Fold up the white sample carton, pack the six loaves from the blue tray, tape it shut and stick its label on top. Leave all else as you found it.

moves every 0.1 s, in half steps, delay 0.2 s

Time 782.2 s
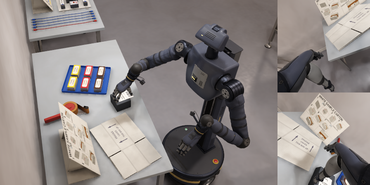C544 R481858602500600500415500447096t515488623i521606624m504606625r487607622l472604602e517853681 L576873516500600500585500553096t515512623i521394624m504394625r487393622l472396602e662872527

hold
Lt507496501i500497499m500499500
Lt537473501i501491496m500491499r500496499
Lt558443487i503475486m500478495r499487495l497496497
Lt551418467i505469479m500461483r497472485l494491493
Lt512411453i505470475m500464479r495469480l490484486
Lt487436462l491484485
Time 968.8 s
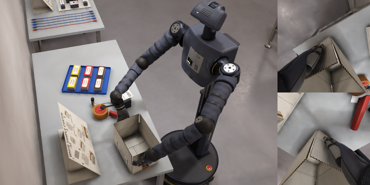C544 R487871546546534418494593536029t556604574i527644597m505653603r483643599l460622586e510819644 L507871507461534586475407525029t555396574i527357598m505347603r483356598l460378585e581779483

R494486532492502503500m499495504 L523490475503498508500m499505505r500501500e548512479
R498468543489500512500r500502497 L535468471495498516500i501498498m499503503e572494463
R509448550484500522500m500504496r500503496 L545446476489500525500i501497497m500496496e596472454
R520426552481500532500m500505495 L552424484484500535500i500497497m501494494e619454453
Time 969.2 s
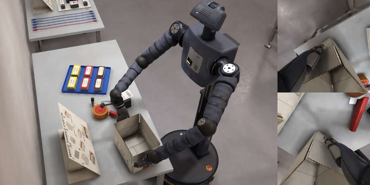C544 R486870550546532417494594533026t556604574i527644597m504647608r482641601l460622586e510820648 L509870505460532586477406524025t555396574i526360600m504353608r482355597l460378585e586781481

R526410550479500539500m501505495 L556410490480500541500
R528404545477500539500m501504497 L553404495480500541500i500499499
R527402542479500539500 L549402500481500538500i500499498m500499499
R525402536481500536500m500501499 L543402502483500536500
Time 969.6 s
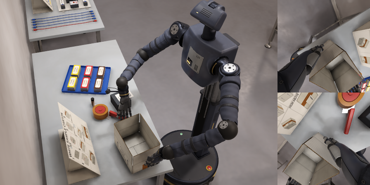C544 R489856560539531413473594522028t556604574i527644597m504651604r482644598l460622586e513819669 L519856500453531582499406535029t555396574i527356597m504348603r483356598l460378585e609772471

R523402530482500534500 L539402504484500535500
R524406528483498531500 L537406502486500532500i500499498
R522414526484498529500m500499500 L535414503487500530500
R515436518486500522500m500499500e503478535 L524436502489502523500
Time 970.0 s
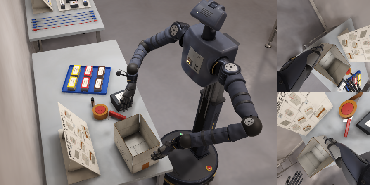C544 R494837567531529409450586511029t556604574i527644597m505653604r482644598l460622586e516815685 L528837500445529578521414546029t555396574i526357598m504347602r483356598l460378585e633763470

R510460511492500513500m500499500e501484523 L515460501494502515500
R503482503496498506500m500505494 L504482501498500507500
Li500498497
hold
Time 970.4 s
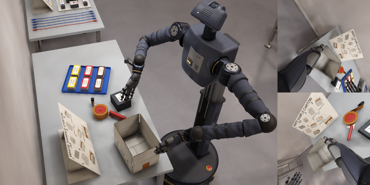C544 R498821572526525407435576502027t556604574i527644597m505648609r482644598l460622586e517810692 L534821500440525576537424554029t555396574i526359600m504347602r483356598l460378585e647762473

hold
R501500502
Rm500499500
Ri500499501
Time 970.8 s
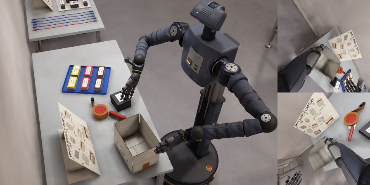C544 R498820572526524407434575501028t556604574i527644597m505650606r482644598l460622586e517810693 L534820500439524576538425554028t555396574i526359600m504347602r483356598l460378585e648761474

R500500500t512490506i499494507r500500501 L500500500
Rt523464522i497486514m500491506r501494507l501499502
Rt512434540i495471523m499476513r503487512l504495506
Rt476413544i495470520m499463514r504472519l508489512
